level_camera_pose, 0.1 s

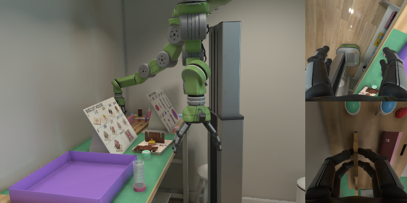R -259 423 1905, 1 100 2, 97 -1 -25, 3, tips 19 -9 146, 18 9 146, -18 8 146, -18 -10 146. L 141 306 866, 0 100 0, -100 0 -5, 126, tips 18 74 147, 18 -74 147, -18 -74 147, -18 74 147. Base. Camera 496, -1 16 99, 100 3 0
R435606726501600502597499475003t500500500i500500500m500500500r500500500 L535576466500600500400500495126t500500500i500500500m500500500r500500500 B500500500

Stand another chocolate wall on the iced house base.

R435606726501600502597499475000t500502499i500495498m500494498r500506497 L535577466
